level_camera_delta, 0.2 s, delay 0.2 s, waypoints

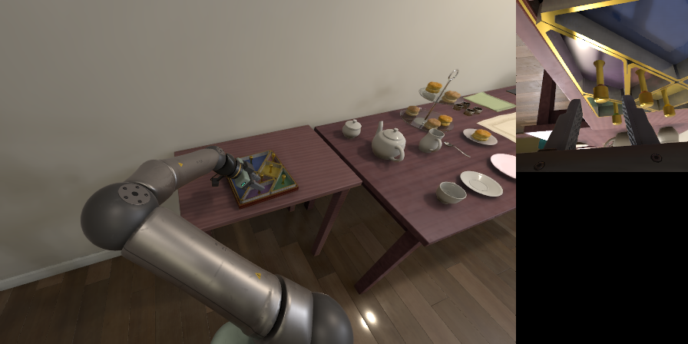R 3 598 543, 64 74 20, -30 0 95, 42. Camera 669, 0 70 71, 100 0 0

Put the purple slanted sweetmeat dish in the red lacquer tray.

R468403528488480530500
